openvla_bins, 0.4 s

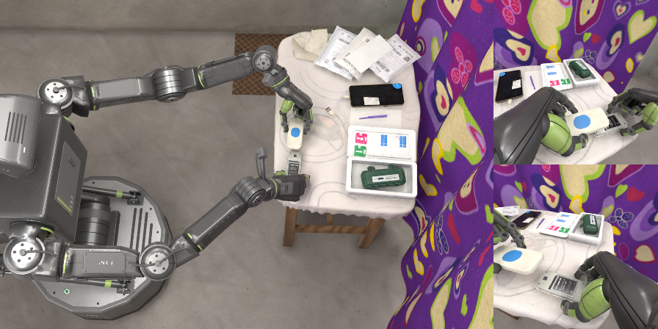R 134 31 1705, 10 -19 98, 99 10 -8, 30, tips 18 16 124, 14 78 125, 6 45 63, -10 43 56, -22 42 51. L 142 -102 1701, -6 89 46, -99 -11 8, 24, tips 15 -20 124, 15 -75 125, 6 -45 62, -10 -43 56, -22 -42 50. Camera 1610, -3 -38 -92

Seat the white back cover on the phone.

128 130 126 128 128 128 120 127 126 128 129 130 128 128 127 134 128 127 133 129 126 132 128 128 128 128 128 128 26 128 130 129 128 126 129 128 128 128 128 128 128 128 128 128
